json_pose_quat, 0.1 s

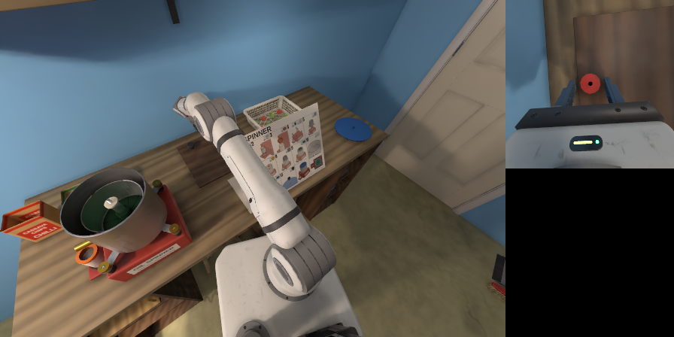R 770 155 28, 18 -45 -88, -94 -34 -1, 53. Base. Camera -4 132 689, 59 -15 -80, -24 -97 0
{"arm": {"position": [0.770, 0.155, 0.028], "rotation": [0.139, 0.793, -0.555, 0.208], "gripper": 0.053}, "base": [0.000, 0.000, 0.000]}

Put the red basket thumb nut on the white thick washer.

{"arm": {"position": [0.769, 0.155, 0.028], "rotation": [0.140, 0.793, -0.555, 0.208]}, "base": [0.000, 0.000, -0.001]}
